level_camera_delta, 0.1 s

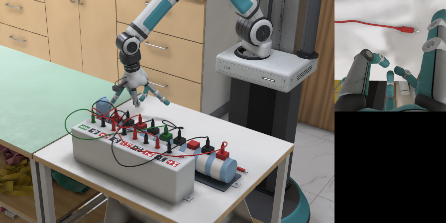R -97 955 1886, 14 99 9, 5 -10 99, 18, tips 0 -17 132, 112 -37 130, 10 14 133, -10 14 132, -112 -36 130. Base. Camera 1006, 1 46 89, 100 -1 0

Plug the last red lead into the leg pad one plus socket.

R480496475499541511501t500500500i501500499m500500500r500500500l498499498
